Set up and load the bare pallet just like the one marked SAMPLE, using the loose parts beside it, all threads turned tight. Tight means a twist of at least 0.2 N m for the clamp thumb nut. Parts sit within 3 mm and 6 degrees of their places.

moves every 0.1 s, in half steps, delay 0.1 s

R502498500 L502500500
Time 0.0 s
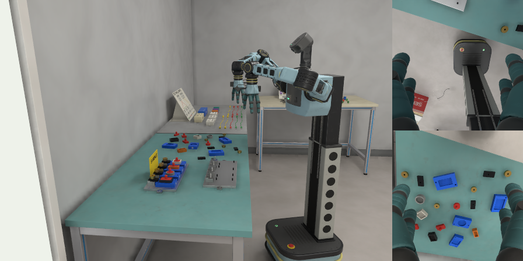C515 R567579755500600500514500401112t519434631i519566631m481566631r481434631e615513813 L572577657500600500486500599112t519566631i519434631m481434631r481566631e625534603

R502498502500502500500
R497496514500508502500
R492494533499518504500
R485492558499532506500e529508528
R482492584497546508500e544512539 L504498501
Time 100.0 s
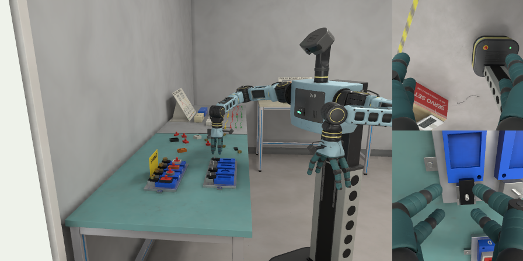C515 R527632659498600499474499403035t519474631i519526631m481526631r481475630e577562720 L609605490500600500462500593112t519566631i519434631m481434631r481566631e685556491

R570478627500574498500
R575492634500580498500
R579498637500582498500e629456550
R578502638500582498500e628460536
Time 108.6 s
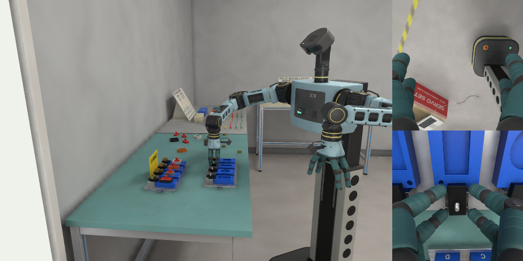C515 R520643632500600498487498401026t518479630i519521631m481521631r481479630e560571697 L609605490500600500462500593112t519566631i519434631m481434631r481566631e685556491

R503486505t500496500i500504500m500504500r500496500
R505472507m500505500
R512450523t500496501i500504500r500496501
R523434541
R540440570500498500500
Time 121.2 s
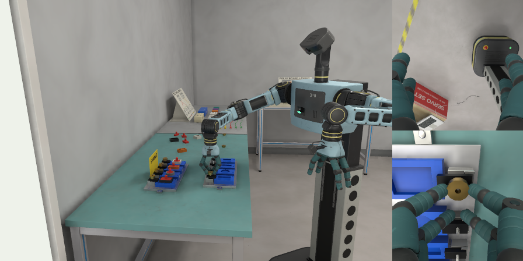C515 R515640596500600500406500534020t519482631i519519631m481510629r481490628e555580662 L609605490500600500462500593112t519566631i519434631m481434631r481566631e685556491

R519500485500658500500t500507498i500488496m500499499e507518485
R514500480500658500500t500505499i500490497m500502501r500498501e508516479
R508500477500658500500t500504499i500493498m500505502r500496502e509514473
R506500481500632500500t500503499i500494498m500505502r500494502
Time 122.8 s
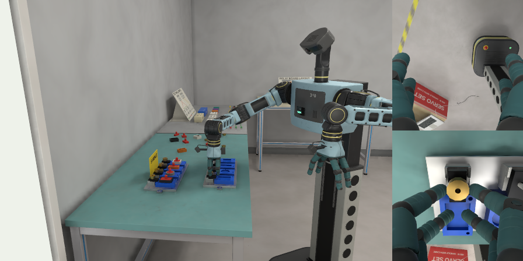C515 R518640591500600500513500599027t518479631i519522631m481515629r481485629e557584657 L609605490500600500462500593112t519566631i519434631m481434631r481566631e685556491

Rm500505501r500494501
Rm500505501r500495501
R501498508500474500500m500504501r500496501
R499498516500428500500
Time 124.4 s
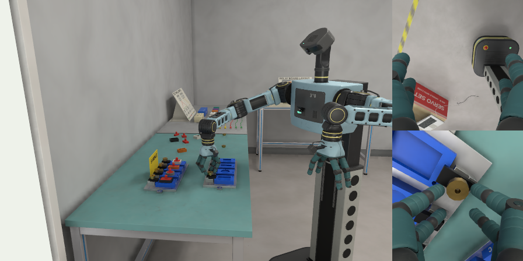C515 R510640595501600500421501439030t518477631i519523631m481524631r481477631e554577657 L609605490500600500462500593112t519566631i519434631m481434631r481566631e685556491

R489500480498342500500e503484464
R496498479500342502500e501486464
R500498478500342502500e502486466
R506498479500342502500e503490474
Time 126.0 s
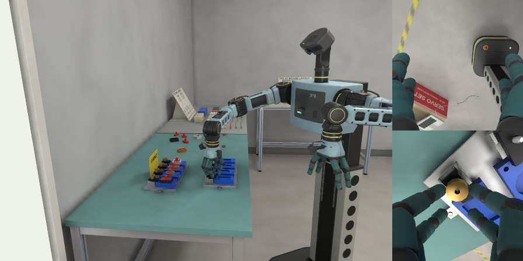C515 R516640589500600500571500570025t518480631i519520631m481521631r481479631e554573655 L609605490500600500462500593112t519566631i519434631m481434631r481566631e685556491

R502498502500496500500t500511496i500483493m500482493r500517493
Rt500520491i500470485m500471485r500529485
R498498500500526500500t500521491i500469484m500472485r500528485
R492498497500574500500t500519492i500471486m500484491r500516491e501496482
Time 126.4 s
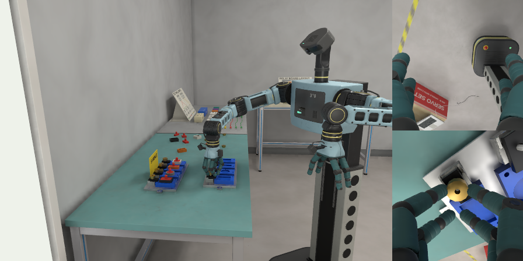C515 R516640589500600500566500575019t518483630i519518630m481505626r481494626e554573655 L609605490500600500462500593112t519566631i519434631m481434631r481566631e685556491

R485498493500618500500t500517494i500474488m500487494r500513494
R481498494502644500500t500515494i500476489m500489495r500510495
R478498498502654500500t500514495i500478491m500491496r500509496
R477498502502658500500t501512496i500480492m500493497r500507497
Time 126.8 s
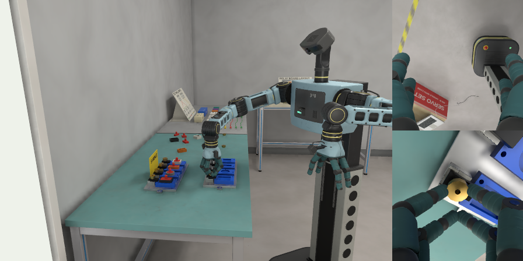C515 R514640587501600500595499533019t518483630i519518630m481505627r481494626e554573652 L609605490500600500462500593112t519566631i519434631m481434631r481566631e685556491

R478498508500660502500t501511497i500482493m500495498r500505498
R479498514500660502500t500509497i500483494m500496498r500504498e501500494
R482498519500660502500t500508497i500485495m500498499r500502499e498498500
R485498524500660500500t500507498i500487496m500499500r500501500
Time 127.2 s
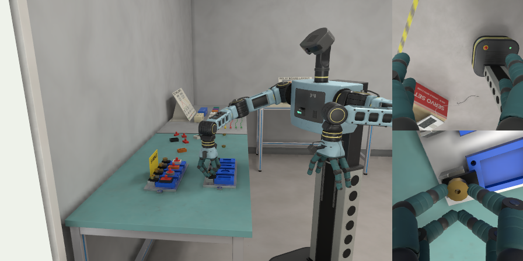C515 R511640588500600500585500448020t519482631i519518631m481506627r481494627e555574650 L609605490500600500462500593112t519566631i519434631m481434631r481566631e685556491

R491498525500660500500t500506498i500488496m500501500r500499500
R495498528500660500500i500489496
R501498529502660500500i500490497m500502501r500499501
R507498528500660500500r500499501e497510526
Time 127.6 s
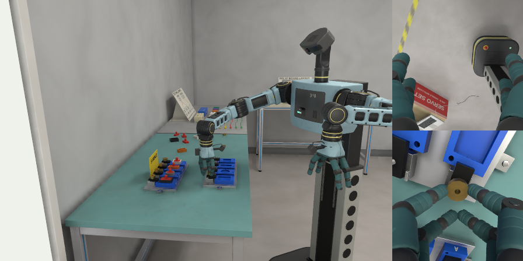C515 R508640592500600500503500400020t518482631i519518631m481507628r481492627e554575653 L609605490500600500462500593112t519566631i519434631m481434631r481566631e685556491

R511498527500662500500i500489496m500499500r500501500e497508528
R516498523500662500500m500499500r500501500e499508528
R521498520500662500500i500490497r500500499e501514527
R524498515500660500500t500506498m500501500r500499500e502514523
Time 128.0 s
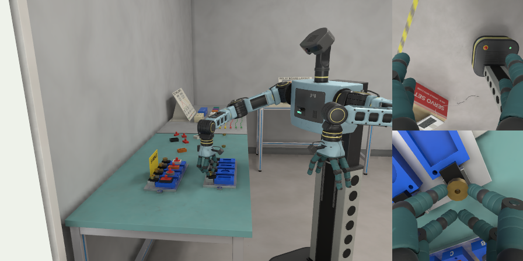C515 R510640595500600500432500427020t518482631i519518631m481508628r481492628e554576657 L609605490500600500462500593112t519566631i519434631m481434631r481566631e685556491

R525500509500660500500i500491497e503516515
R526500503500660500500e504516509
R527498499500660500500i500490497e506518503
R525498495500662500500t501507498i500489496m500499499r500501500e506518499
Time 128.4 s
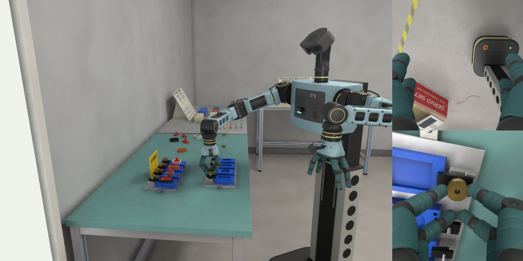C515 R514640596500600500402500518020t518482631i519518631m481509628r481491628e555580661 L609605490500600500462500593112t519566631i519434631m481434631r481566631e685556491

R521498488500662500500i500488496m500498499r500502499e509518494
R517500485500660500500t500508498e507516483
R514498480500660500500e510516479
R508498479500660500500r500501500e509514473
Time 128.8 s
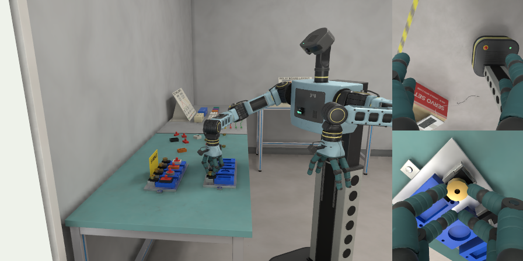C515 R517640594500600500452500588020t518481631i519518631m481507627r481493627e556582660 L609605490500600500462500593112t519566631i519434631m481434631r481566631e685556491

R505500483500634500500e509512475
R502500488500588500500t501506498i500490497m500501501r500499501
Ri500491497m500502501r500498501
R502498500t500505498i500492497m500503501r500497501
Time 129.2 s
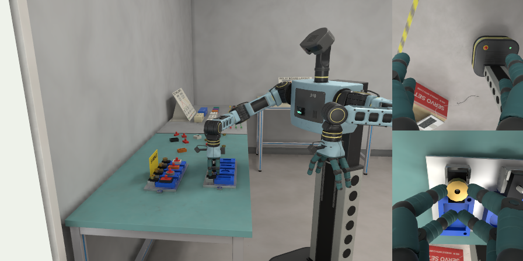C515 R517640591501600500517500599020t518482631i519518631m481508628r481492628e557584657 L609605490500600500462500593112t519566631i519434631m481434631r481566631e685556491

Rt500504499i500493498m500503501r500497501
hold
Rt500507498i500490497m500499500r500501500
Rt500503499i500495499
Rt500500499i500500499m500499500r500501500
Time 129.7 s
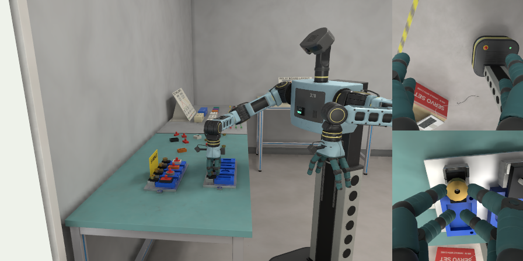C515 R518640591501600500521500598022t518481631i519519631m481509629r481491629e557584657 L609605490500600500462500593112t519566631i519434631m481434631r481566631e685556491

Rt500498500i500502500m500503500r500497500
Rt500496500i500504500m500505500r500495500
Rt500496500i500504500m500506500r500494500
Rm500507501r500493501
Rt500499500m500507502r500492502
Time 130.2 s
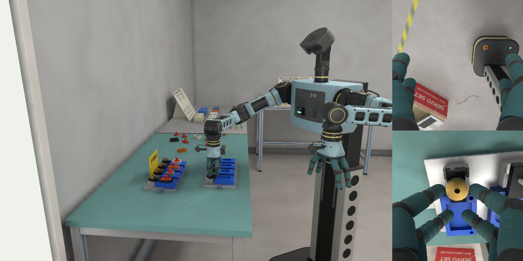C515 R518640591501600500521500598030t518477631i519523631m481515629r481485629e557584657 L609605490500600500462500593112t519566631i519434631m481434631r481566631e685556491

Rm500507502r500493502
R503500507500474502500m500506501r500494501
R501500514500426502500m500504501r500496501
R500500522498384500500
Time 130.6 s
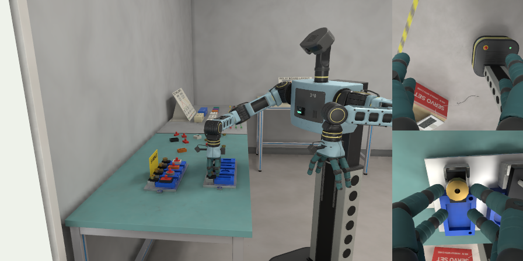C515 R518640591500600500514500599031t518476631i519523631m481522630r481478630e557584657 L609605490500600500462500593112t519566631i519434631m481434631r481566631e685556491

R495498526498356500500
R491498525500346500500m500501500e490480519
R487498524500342500500e490478512
R482498519500340500500e491476506
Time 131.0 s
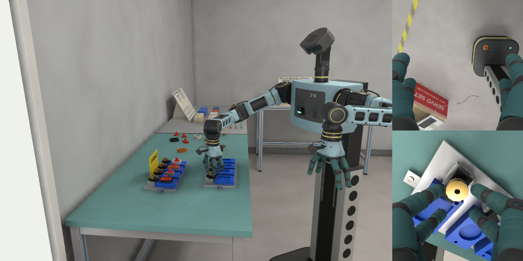C515 R516640595500600500433500574031t518476631i519523631m481523631r481477631e556582661 L609605490500600500462500593112t519566631i519434631m481434631r481566631e685556491

R479500514498340498500e492478499
R476498510498340500500
R477498506498340500500
R478498500500340500500
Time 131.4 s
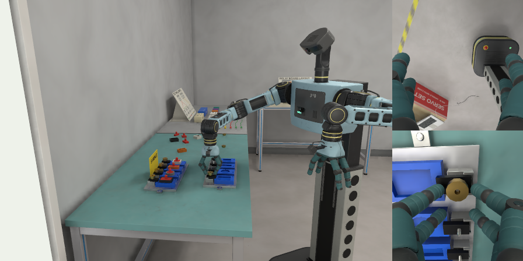C515 R513640596501600500400501506031t518476631i519523631m481523631r481477631e555579661 L609606490500600500462500593112t519566631i519434631m481434631r481566631e685556491

R479498494500340500500
R482498489500340500500
R485498483498340502500
R489500480498340502500e499484463
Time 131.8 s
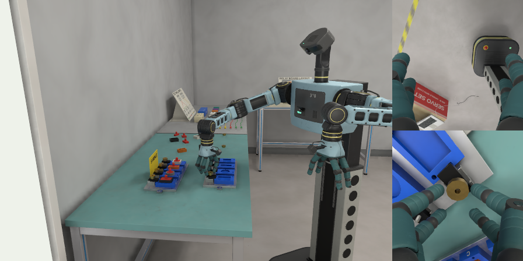C515 R510640595501600500433501426031t518476631i519523631m481523631r481477631e554577657 L609605490500600500462500593112t519566631i519434631m481434631r481566631e685556491

R494498479498340500500e501482462
R500498478500338500500
R504498478500340500500
R510498479498340502500
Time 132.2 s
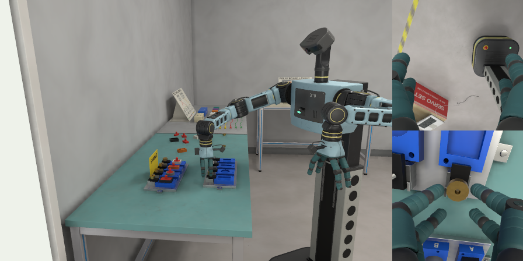C515 R509640591501600500526500403031t518476631i519523631m481523631r481477631e555574651 L609605490500600500462500593112t519566631i519434631m481434631r481566631e685556491

R515498483498340502500
R521498486498340502500
R524498490500340500500e498492498
R525500496500340500500e497492506
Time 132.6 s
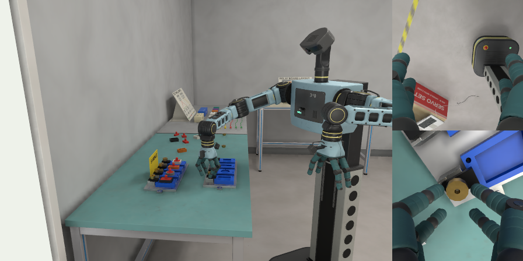C515 R511640588500600500591500459031t518476631i519523631m481523631r481477631e555574650 L609605490500600500462500593112t519566631i519434631m481434631r481566631e685556491

R526498501500340500500e496492511
R525498507500340500500e495494517
R524498511498340500500e494496521
R520500512498366500500t500504500i500495500m500495500r500505500e496496522
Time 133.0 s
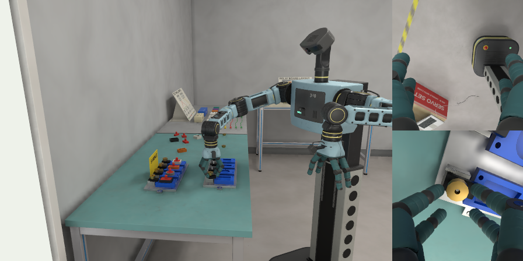C515 R515640588500600500594500535031t518476631i519523631m481523631r481477631e554573652 L609606490500600500462500593112t519566631i519434631m481434631r481566631e685556491

R514500511500414500500
Rt500504500i500495500r500505500
R503498505500484500500t500501500i500499500m500499500r500501500
Rt500510496i500484494m500485494r500515494
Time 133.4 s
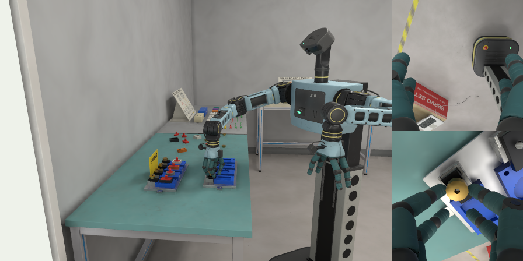C515 R516640589500600500567500574024t518479631i519520631m481519631r481482631e553572655 L609605490500600500463500593112t519566631i519434631m481434631r481566631e685556491

Rt500520491i500470485m500472486r500529485
R498500500500526500500t500524489i500465480m500468481r500533481
R493498495500574500500t500521490i500468482m500480488r500520488
R485498493500618500500t500520492i500469484m500483491r500517491
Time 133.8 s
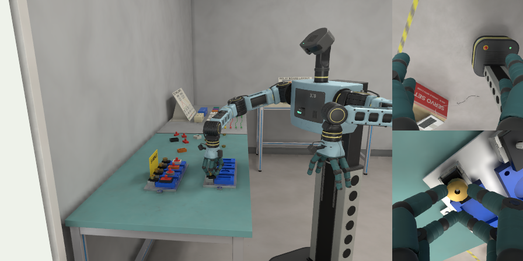C515 R516640588500600500576500565019t518482630i519518630m481506626r481495626e554573654 L609605490500600500462500593112t519566631i519434631m481434631r481566631e685556491

R481498494500644500500t500519492i500471485m500485492r500515492
R478498498500654500500t500518493i500472486m500486493r500514493
R477498504500658500500t500516494i500473487m500487493r500512493e504500476
R478498508500660500500i500475488m500489494r500511494e503498482
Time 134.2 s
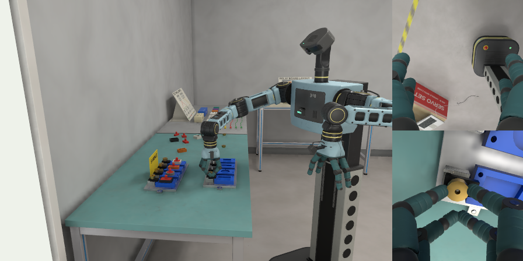C515 R512640587501600500599499490019t518482630i519518630m481506626r481495626e555574651 L609605490500600500462500593112t519566631i519434631m481434631r481566631e685556491

R479498514502660502500t501515495i500476490m500490495r500510495e502498490
R482498519502660500500t501514495i500477490r500509495
R486498522502660500500m500491496r500508496
R491498525500660500500t500513496i500478491m500492497r500507496
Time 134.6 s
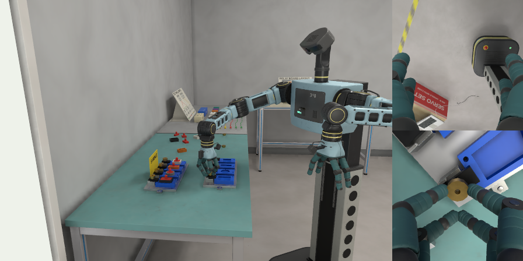C515 R509640589501600500564500423020t519482630i519518631m481506626r481495626e555574650 L609606490500600500462500593112t519566631i519434631m481434631r481566631e685556491

R495498528500660500500t500512496i500480492m500493497r500506497
R501498529500660500500m500494497e496506524
R507498528502662500500t500511497i500482493m500495498r500505498e499506528
R511498527502662500500t500510497i500483493m500496498r500504498e499508528
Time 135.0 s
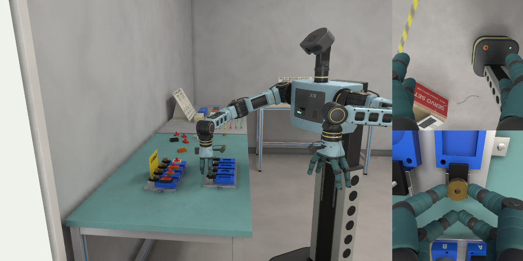C515 R509640593500600500470500405020t518482630i519518631m481506627r481494627e554576654 L609605490500600500462500593112t519566631i519434631m481434631r481566631e685556491

R516498523500662500500i500483494m500497499r500503499e499512528
R521498520500660500500t500509497i500485494m500498499r500502499e501514529
R524498515500660500500i500486495e502512525
R527500509500660500500t500508497m500499499r500501499
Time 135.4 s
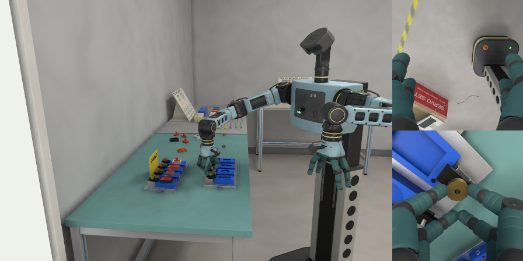C515 R511640596500600500407500464020t518482631i519518631m481507627r481494627e554578660 L609605490500600500462500593112t519566631i519434631m481434631r481566631e685556491

R528500503500660500500t500508498i500487496m500499500r500501500
R527500499500660500500
R523498494500662500500i500486495
R521498488500662500500e508516491
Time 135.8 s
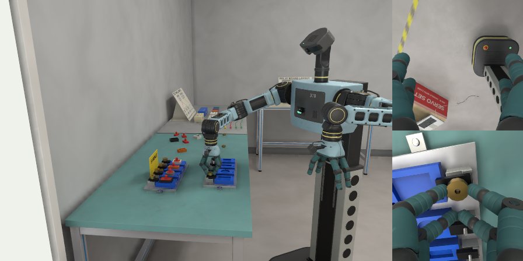C515 R515640596500600500413500549021t518482631i519518631m481507628r481493628e555581661 L609605490500600500462500593112t519566631i519434631m481434631r481566631e685556491

R517500485500662500500t501507498i500488496m500500499r500500499e507514485
R514500480500660500500t501506498i500490496m500502500r500498500e506512479
R508500479500660500500t501505498i500491497m500503501r500497501
R505500483500634500500r500498501
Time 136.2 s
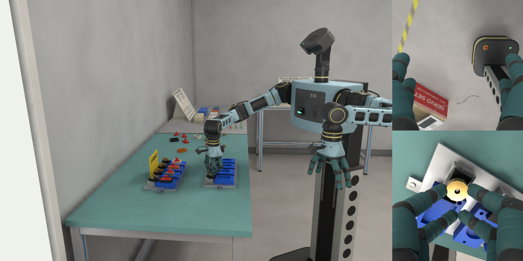C515 R517640593500600500473500596021t519481631i519519631m481508627r481492627e556582660 L609606490500600500462500593112t519566631i519434631m481434631r481566631e685556491

R502500490500588500500t500507498i500488496m500499500r500501500
Rt500510497i500485495m500495498r500505498
R502498500t500511497i500483494m500493497r500507497
hold
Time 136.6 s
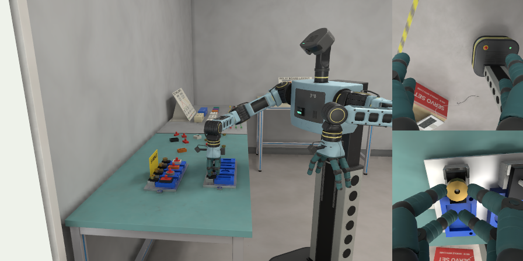C515 R517640591500600500521500598020t519481631i519518631m481508627r481493627e557584657 L609606490500600500462500593112t519566631i519434631m481434631r481566631e685557491

Rt500509497i500485495m500497499r500503499
Ri500487495m500499499r500501499
Rt500504499i500493498m500499500r500501500
Rt500500501i500499500m500499500r500501500
Rt500498500i500502500m500502500r500498500
Rt500496500i500504500m500504500r500496500
R502500502t500496499i500504499m500505500r500495500
hold
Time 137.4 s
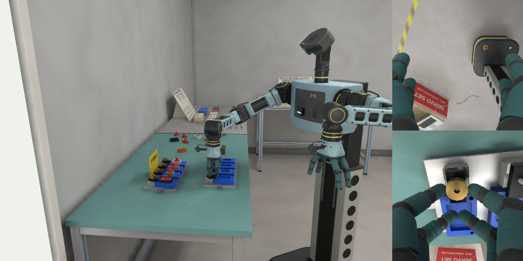C515 R518640591500600500522500598026t519478631i519521631m481510627r481491627e557584657 L609605490500600500462500593112t519566631i519434631m481434631r481566631e685557491

Rt500499500i500502500m500508502r500491502
Rm500509503r500490503
R501498506500474500500m500509503r500490503
R501498514500426500500m500507502r500493502
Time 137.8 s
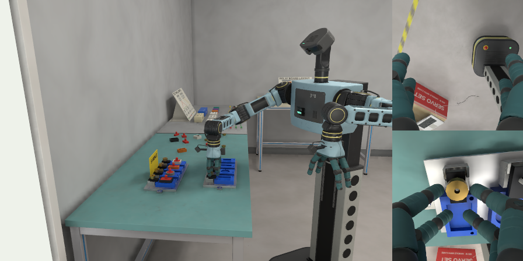C515 R518640591500600500522500598031t519476631i519523631m481516629r481484629e557584657 L609605490500600500462500593112t519566631i519434631m481434631r481566631e685557491

R500498522500382500500
R497500526500356500500e492482523
R491500527498346500500
R485498524498342500500r500499500
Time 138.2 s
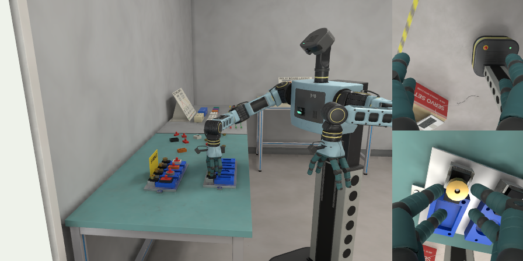C515 R517640593500600500471500596031t519476631i519524631m481523631r481478631e556583659 L609605490500600500462500593112t519566631i519434631m481434631r481566631e685556491

R482498519498340500500
R479498514500340500500
R478498510500340500500
R477500504500338500500e493478482
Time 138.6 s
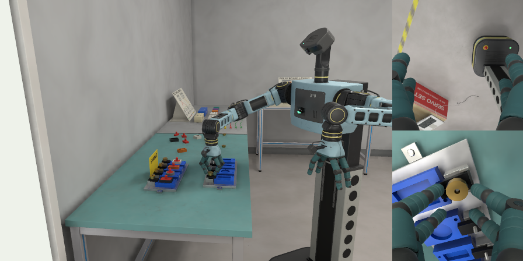C515 R515640596500600500408500538031t519476631i519524631m481523631r481477631e555580661 L609605490500600500462500593112t519566631i519434631m481434631r481566631e685556491

R476498500498338500500e494478479
R477498494498338500500e497478473
R482498489498340500500
R485498483500340500500
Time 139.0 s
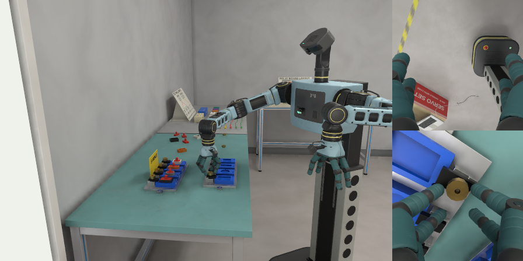C515 R510640596501600500418500442031t519476631i519524631m481523631r481477631e554576658 L609605490500600500462500593112t519566631i519434631m481434631r481566631e685556491

R489498482500340502500
R494498479500340502500
R500498478498340502500
R506498479498340500500e502490470
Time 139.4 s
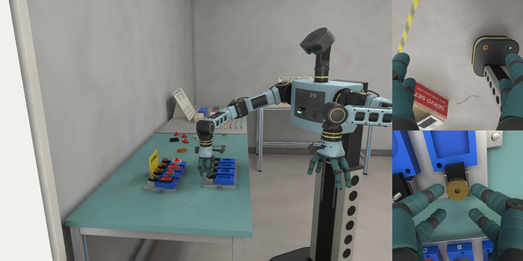C515 R508640592500600500493500400031t519476631i519524631m481523631r481477631e555575652 L609606490500600500462500593112t519566631i519434631m481434631r481566631e685556491

R512498480500338500500e502488478
R515498483500338500500e501490482
R519498485500340500500e502492490
R523500488498340500500
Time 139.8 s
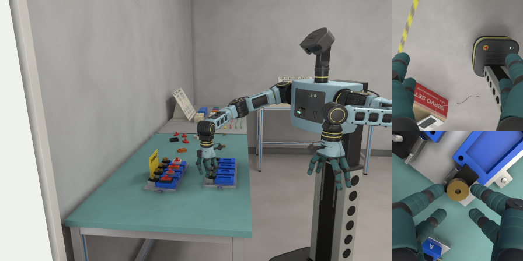C515 R510640589501600500573500432031t519476631i519524631m481523631r481477631e555574650 L609606490500600500462500593112t519566631i519434631m481434631r481566631e685556491

R525500495498340500500
R526498501498340500500
R527498507498340500500
R526498513500340500500e494496521
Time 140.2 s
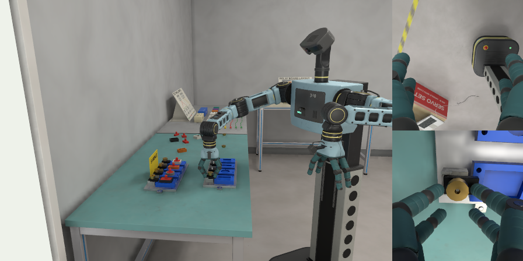C515 R514640587501600500599499514031t519476631i519524631m481523631r481477631e554574652 L609605490500600500462500593112t519566631i519434631m481434631r481566631e685556491

R520500514500366500500t500505500i500495500m500495500r500505500e494492519
R512500510500412500500
Rt500505500i500495500
Rt500504498i500493498m500494498r500506498
